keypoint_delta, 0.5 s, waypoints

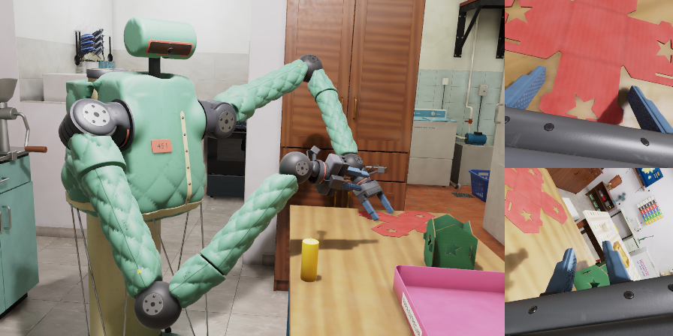R 319 295 1295, 93 21 30, 30 -90 -30, 36. L 483 481 1602, 51 74 -44, -65 0 -76, 110. Camera 496, 1 20 98, 100 -3 0

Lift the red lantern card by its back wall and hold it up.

R501501501500501500500500500 L501502500517501521482502480
